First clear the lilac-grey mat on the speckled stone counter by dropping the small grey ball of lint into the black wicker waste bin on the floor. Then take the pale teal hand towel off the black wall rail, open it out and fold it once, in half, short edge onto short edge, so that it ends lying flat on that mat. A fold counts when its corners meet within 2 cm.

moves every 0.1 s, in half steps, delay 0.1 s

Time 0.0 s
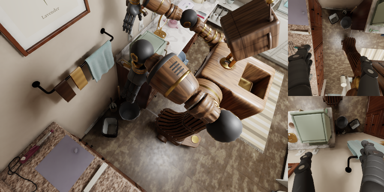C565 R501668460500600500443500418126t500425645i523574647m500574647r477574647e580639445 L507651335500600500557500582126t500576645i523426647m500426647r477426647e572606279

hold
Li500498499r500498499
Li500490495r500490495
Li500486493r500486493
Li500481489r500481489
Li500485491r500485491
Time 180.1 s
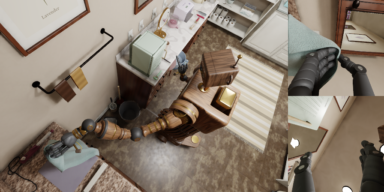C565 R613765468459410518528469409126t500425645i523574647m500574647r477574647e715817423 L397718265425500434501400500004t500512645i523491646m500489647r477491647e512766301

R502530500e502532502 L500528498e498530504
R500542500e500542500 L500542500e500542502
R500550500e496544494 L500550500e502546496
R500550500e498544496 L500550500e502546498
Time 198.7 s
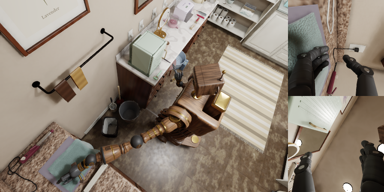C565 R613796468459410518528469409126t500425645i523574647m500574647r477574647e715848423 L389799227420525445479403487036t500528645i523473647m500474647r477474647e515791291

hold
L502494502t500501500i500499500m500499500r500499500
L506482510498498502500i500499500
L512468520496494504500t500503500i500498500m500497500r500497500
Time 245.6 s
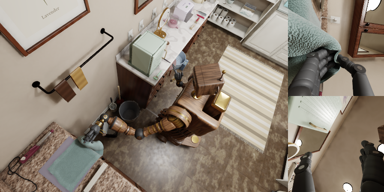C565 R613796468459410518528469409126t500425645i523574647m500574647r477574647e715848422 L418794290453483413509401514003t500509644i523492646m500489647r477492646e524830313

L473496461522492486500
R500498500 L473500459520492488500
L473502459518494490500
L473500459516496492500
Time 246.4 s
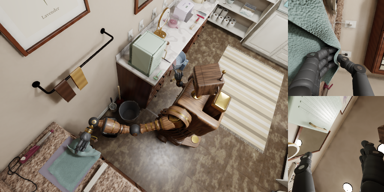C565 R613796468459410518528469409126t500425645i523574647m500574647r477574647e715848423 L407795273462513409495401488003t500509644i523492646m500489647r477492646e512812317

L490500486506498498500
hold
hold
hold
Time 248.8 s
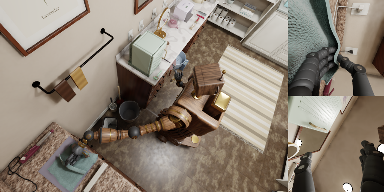C565 R613796468459410518528469409126t500425645i523574647m500574647r477574647e715848423 L393798253445518418490402485003t500509644i523492646m500489647r477492646e509800310

hold
hold
hold
L506484506
L510468514498498502500
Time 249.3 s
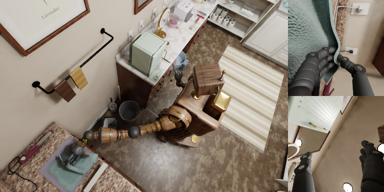C565 R613796468459410518528469409126t500425645i523574647m500574647r477574647e715848423 L393798253445518418490402485003t500509644i523492646m500489647r477492646e509800310

L514454520
L518446526500500500500
L522442526
L521444528500502500500
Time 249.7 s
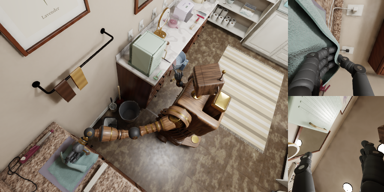C565 R613796468459410518528469409126t500425645i523574647m500574647r477574647e715848423 L396789258446517418490402486003t500509644i523492646m500489647r477492646e510801309

L521446530
L521446530500502500500
L523446532
L523446532
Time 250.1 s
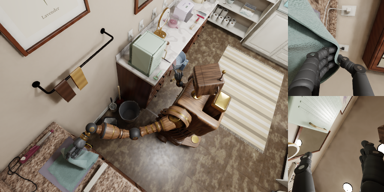C565 R613796468459410518528469409126t500425645i523574647m500574647r477574647e715848423 L401777264445518419490402486003t500509644i523492646m500489647r477492646e511802308

L523448534500502500500
L523448534
L525450534
L527452537
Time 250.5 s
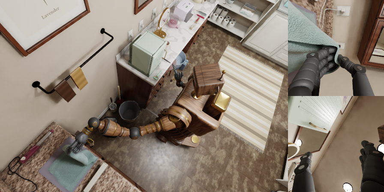C565 R613796468459410518528469409126t500425645i523574647m500574647r477574647e715848423 L406766272444518419490402486003t500509644i523492646m500489647r477492646e510802309

L527454541
L529458543
L531462545
L531466545
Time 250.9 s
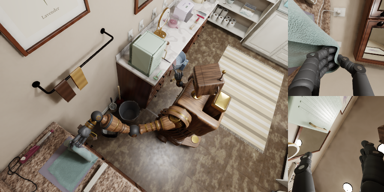C565 R613796468459410518528469409126t500425645i523574647m500574647r477574647e715848423 L412756281444518419490402486003t500509644i523492646m500489647r477492646e509801314

L533470547
L533472547
L529476541
L521480532
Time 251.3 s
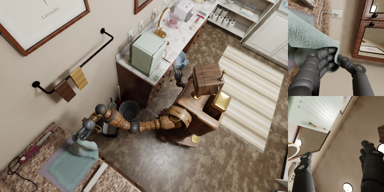C565 R613796468459410518528469409126t500425645i523574647m500574647r477574647e715848422 L419749291444518419490402486003t500509644i523492646m500489647r477492646e508801320

L512488516
hold
hold
hold
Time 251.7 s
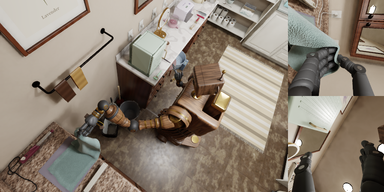C565 R613796468459410518528469409126t500425645i523574647m500574647r477574647e715848423 L422746295444518419490402486003t500509644i523492646m500489647r477492646e507801324

hold
hold
hold
hold
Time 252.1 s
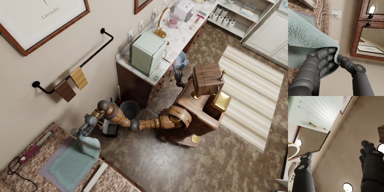C565 R613796468459410518528469409126t500425645i523574647m500574647r477574647e715848423 L422747295444518419490402486003t500509644i523492646m500489647r477492646e507801324

hold
hold
hold
hold
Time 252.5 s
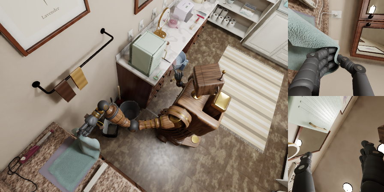C565 R613796468459410518528469409126t500425645i523574647m500574647r477574647e715848423 L422747295444518419490402486003t500509644i523492646m500489647r477492646e507801324

hold
hold
hold
hold
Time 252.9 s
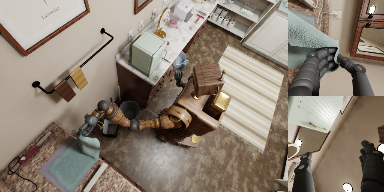C565 R613796468459410518528469409126t500425645i523574647m500574647r477574647e715848423 L422747295444518419490402486003t500509644i523492646m500489647r477492646e507801324

hold
hold
hold
hold
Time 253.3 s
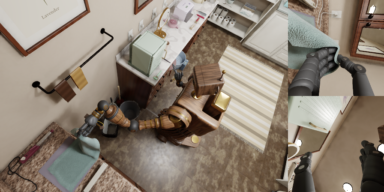C565 R613796468459410518528469409126t500425645i523574647m500574647r477574647e715848423 L422747295444518419490402486003t500509644i523492646m500489647r477492646e507801324

hold
hold
hold
hold
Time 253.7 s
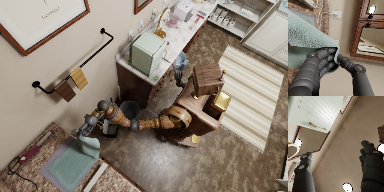C565 R613796468459410518528469409126t500425645i523574647m500574647r477574647e715848423 L422747295444518419490402486003t500509644i523492646m500489647r477492646e507801324

hold
L500514500500498500500
L500528498
L494538492500498498500
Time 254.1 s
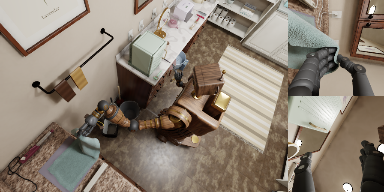C565 R613796468459410518528469409126t500425645i523574647m500574647r477574647e715848423 L422748295444518419490402486003t500509644i523492646m500489647r477492646e507802323

L488540484
L482532474500498500500
L477524466
L475520462
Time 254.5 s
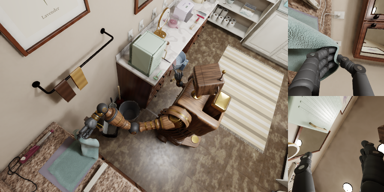C565 R613796468459410518528469409126t500425645i523574647m500574647r477574647e715848423 L419756292445518418489402486003t500509644i523492646m500489647r477492646e509805319

L475520462500498502500
L477520464
L477524466500498500500
L477526466
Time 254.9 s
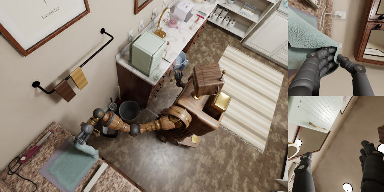C565 R613796468459410518528469409126t500425645i523574647m500574647r477574647e715848423 L414760283446517417491402486003t500509644i523492646m500489647r477492646e509804315

L477528466502498500500
L477530468
L479530470500498500500
L479530470
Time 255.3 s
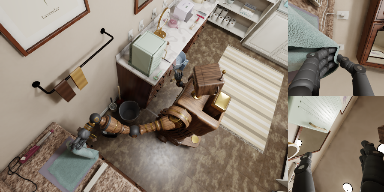C565 R613796468459410518528469409126t500425645i523574647m500574647r477574647e715848423 L408767276448518417491402485003t500509644i523492646m500489647r477492646e510803313

L479532470500498500500
L481532470
L481530470
L483526472500498500500
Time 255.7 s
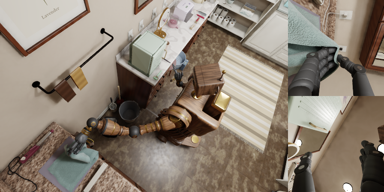C565 R613796468459410518528469409126t500425645i523574647m500574647r477574647e715848423 L404774269449518416491402485003t500509644i523492646m500489647r477492646e510802312

L484522478
L490512490
hold
hold
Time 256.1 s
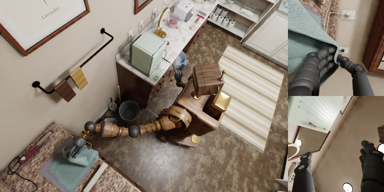C565 R613796468459410518528469409126t500425645i523574647m500574647r477574647e715848423 L400779264450518415491402485003t500509644i523492646m500489647r477492646e509801312

hold
hold
hold
hold
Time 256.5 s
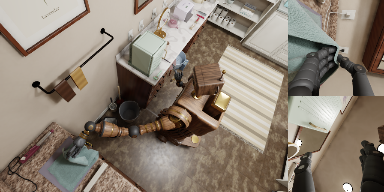C565 R613796468459410518528469409126t500425645i523574647m500574647r477574647e715848423 L400779264450518415491402485003t500509644i523492646m500489647r477492646e509801312

hold
hold
hold
hold
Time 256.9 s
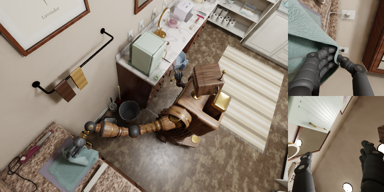C565 R613796468459410518528469409126t500425645i523574647m500574647r477574647e715848423 L400779264450518415491402485003t500509644i523492646m500489647r477492646e509801312

hold
hold
hold
L496508492
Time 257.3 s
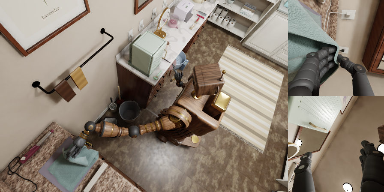C565 R613796468459410518528469409126t500425645i523574647m500574647r477574647e715848423 L400779264450518415491402485003t500509644i523492646m500489647r477492646e509801312

L490518484500502500500
L488524480
L486526480500502500500
L486526480500502500500
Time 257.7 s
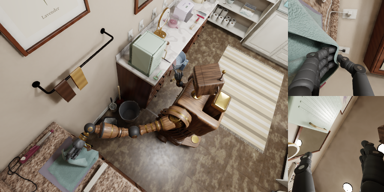C565 R613796468459410518528469409126t500425645i523574647m500574647r477574647e715848423 L399782262449518416491402485003t500509644i523492646m500489647r477492646e509800311

L486526480500504500500
L486524478500506500500
L486524476500506500500
L484522476500506500500
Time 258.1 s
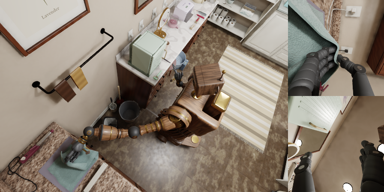C565 R613796468459410518528469409126t500425645i523574647m500574647r477574647e715848423 L396788257447518417490402485003t500509644i523492646m500489647r477492646e509800310

L484522476500508500500
L486520478500508500500
L488518480500508500500
L492508488
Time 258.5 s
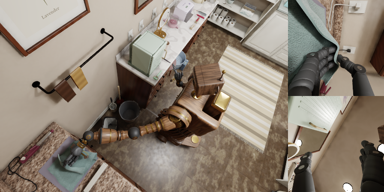C565 R613796468459410518528469409126t500425645i523574647m500574647r477574647e715848423 L392793252443518420489402486003t500509644i523492646m500489647r477492646e509798308

hold
hold
hold
L500500500
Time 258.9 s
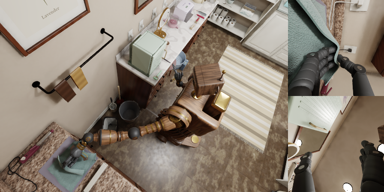C565 R613796468459410518528469409126t500425645i523574647m500574647r477574647e715848423 L391794250441518421489402486003t500509644i523492646m500489647r477492646e509798308

hold
hold
hold
hold
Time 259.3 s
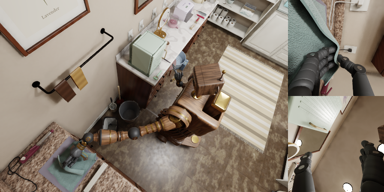C565 R613796468459410518528469409126t500425645i523574647m500574647r477574647e715848423 L391794251441518421489402486003t500509644i523492646m500489647r477492646e509797308

L498486496500502500500
L496474492500504500500
L496466490500504502500
L494464490500506502500
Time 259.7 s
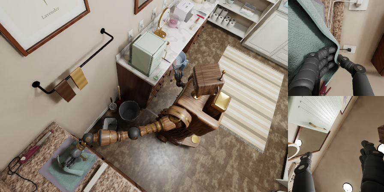C565 R613796468459410518528469409126t500425645i523574647m500574647r477574647e715848423 L391792250440518422489402486003t500509644i523492646m500489647r477492646e509796307

L492464488500508500500
L492462486500508498500
L492464486500510498500
L490464486500512500500
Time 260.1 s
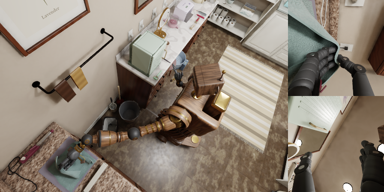C565 R613796468459410518528469409126t500425645i523574647m500574647r477574647e715848423 L389784247436518425488402486003t500509644i523492646m500489647r477492646e509791306

L490466482500512500500
L490468482500512500500
L490470482500512502500
L490474484500512502500
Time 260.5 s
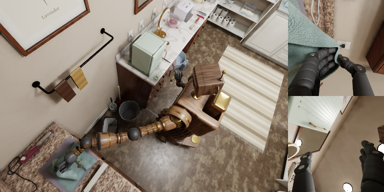C565 R613796468459410518528469409126t500425645i523574647m500574647r477574647e715848423 L387777244430518431487402488003t500509644i523492646m500489647r477492646e509786304

L494484492
hold
hold
L500500500
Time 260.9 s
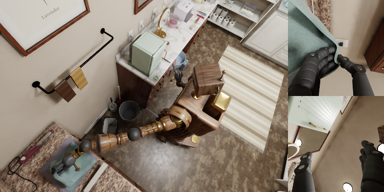C565 R613796468459410518528469409126t500425645i523574647m500574647r477574647e715848423 L385773242426518435487402488003t500509644i523492646m500489647r477492646e509782303

hold
hold
hold
hold
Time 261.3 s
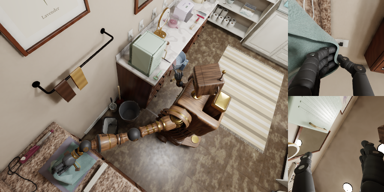C565 R613796468459410518528469409126t500425645i523574647m500574647r477574647e715848423 L385773242426518435487402488003t500509644i523492646m500489647r477492646e509782303

hold
hold
hold
hold
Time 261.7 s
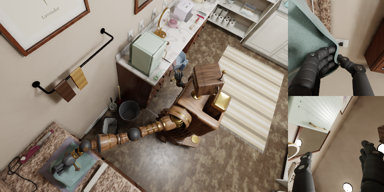C565 R613796468459410518528469409126t500425645i523574647m500574647r477574647e715848423 L385773242426518435487402488003t500509644i523492646m500489647r477492646e509782303

hold
hold
hold
hold
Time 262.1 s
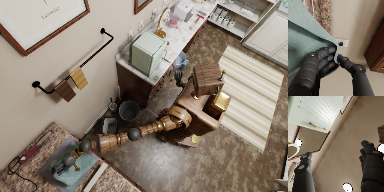C565 R613796468459410518528469409126t500425645i523574647m500574647r477574647e715848423 L385773242426518435487402488003t500509644i523492646m500489647r477492646e509782303

hold
hold
hold
hold
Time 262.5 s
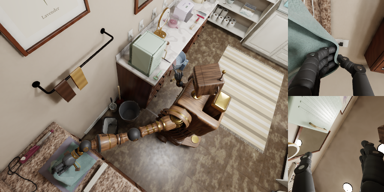C565 R613796468459410518528469409126t500425645i523574647m500574647r477574647e715848423 L385773242426518435487402488003t500509644i523492646m500489647r477492646e509782303

hold
hold
hold
L500510498500502500500
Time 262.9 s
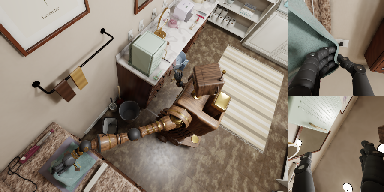C565 R613796468459410518528469409126t500425645i523574647m500574647r477574647e715848423 L385773242426518435487402488003t500509644i523492646m500489647r477492646e509782303

L498522496
L496530494500504500500
L496532494
L498530494500504500500
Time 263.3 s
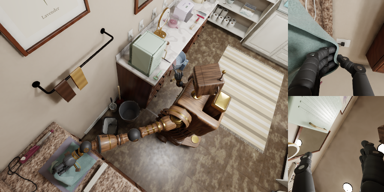C565 R613796468459410518528469409126t500425645i523574647m500574647r477574647e715848423 L385778241425518436487402488003t500509644i523492646m500489647r477492646e509784302

L498530496500504500500
L498532494500504500500
L498532496500506500500
L498532496
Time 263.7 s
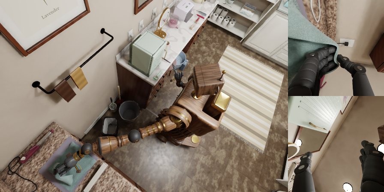C565 R613796468459410518528469409126t500425645i523574647m500574647r477574647e715848423 L384785240423518438486402489003t500509644i523492646m500489647r477492646e510787300

L498532496500504500500
L498532496500504500500
L498532496500504500500
L500530496500504500500
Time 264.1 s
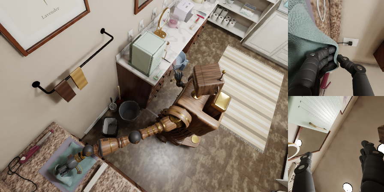C565 R613796468459410518528469409126t500425645i523574647m500574647r477574647e715848423 L383792239421517441486402490003t500509644i523492646m500489647r477492646e511790299

L500524498500504500500
L500514498
hold
hold
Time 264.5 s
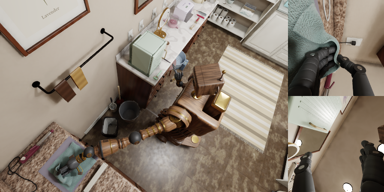C565 R613796468459410518528469409126t500425645i523574647m500574647r477574647e715848423 L383797239420517443486402490003t500509644i523492646m500489647r477492646e511791298

hold
L502484502500498500500
L504464506500494500500
L506444510500492500500
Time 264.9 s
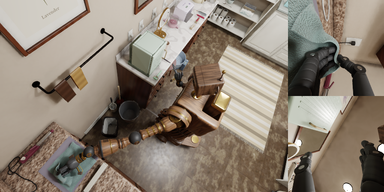C565 R613796468459410518528469409126t500425645i523574647m500574647r477574647e715848423 L383795239420518442486402490003t500509644i523492646m500489647r477492646e512791298

L508430514500490500500
L512426516500488500500
L514428522500488500500
L517432528500488500500
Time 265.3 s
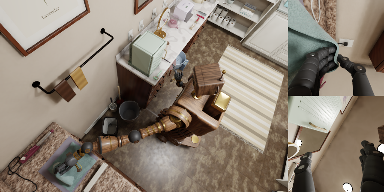C565 R613796468459410518528469409126t500425645i523574647m500574647r477574647e715848423 L386780242425518436487402488003t500509644i523492646m500489647r477492646e510789300

L521434532500486500500
L525438534500486500500
L527442541500486500500
L531446543498486500500
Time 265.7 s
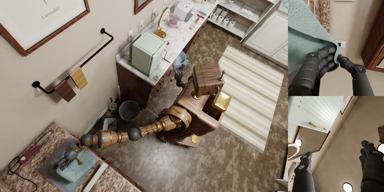C565 R613796468459410518528469409126t500425645i523574647m500574647r477574647e715848422 L391767249432518429488402487003t500509644i523492646m500489647r477492646e509788304

L533450545498488500500
L533454549500490500500
L535456551500490500500
L537460553500490500500
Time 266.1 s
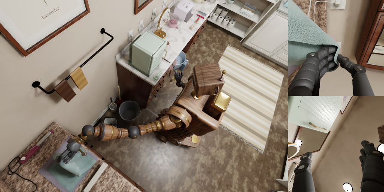C565 R613796468459410518528469409126t500425645i523574647m500574647r477574647e715848422 L398756259438518423489402486003t500509644i523492646m500489647r477492646e508789308

L539464553500492500500
L539470555500494500500
L541474555500494502500
L541480559500496500500
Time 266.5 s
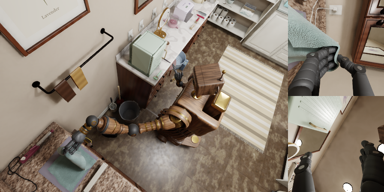C565 R613796468459410518528469409126t500425645i523574647m500574647r477574647e715848422 L407749271443518420489402486003t500509644i523492646m500489647r477492646e507792313

L543484559
L545490559500498500500
L543496559
L541502559
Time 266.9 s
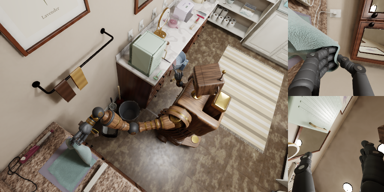C565 R613796468459410518528469409126t500425645i523574647m500574647r477574647e715848423 L416746284444518419490402485003t500509644i523492646m500489647r477492646e507797318

L541510557500498500500
L533514547
L523514534
L514508516
